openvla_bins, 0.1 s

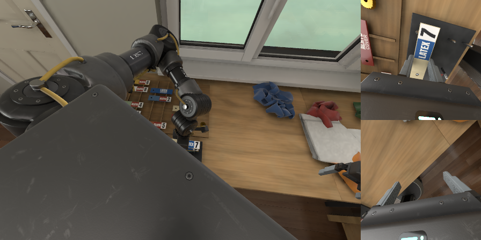R 574 228 520, 0 50 87, 77 56 -32, 110. L 14 110 692, 0 50 87, -11 86 -49, 37. Head 40 60. Camera 1459, 0 -50 -87

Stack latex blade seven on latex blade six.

128 128 128 128 128 128 255 128 130 131 128 128 128 64 128 128
